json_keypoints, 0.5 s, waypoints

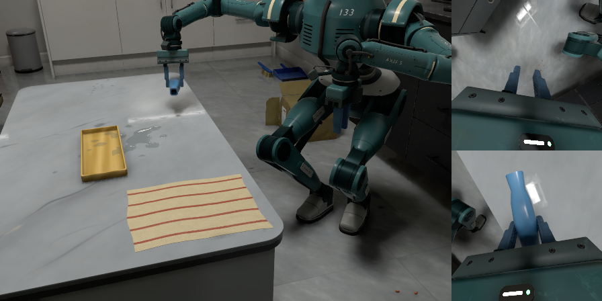R 377 -460 95, 19 18 -97, 68 -73 0, 40. L 419 211 114, 0 0 -100, -100 0 0, 28. Base. Camera 1451 674 589, -69 -58 -44, -63 77 -2
{"right": {"points": [353.9, -481.3, 210.5, 356.4, -438.3, 94.6, 397.5, -482.0, 94.8]}, "left": {"points": [419.4, 211.6, 233.5, 394.9, 211.4, 113.6, 442.8, 211.3, 113.4]}, "base": [0.0, 0.0, 0.000]}

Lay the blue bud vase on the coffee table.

{"right": {"points": [353.9, -481.2, 211.1, 359.7, -441.7, 95.1, 394.2, -478.5, 95.3]}, "left": {"points": [419.2, 211.7, 233.5, 394.8, 211.5, 113.6, 442.8, 211.4, 113.4]}, "base": [60.0, 85.6, -0.126]}
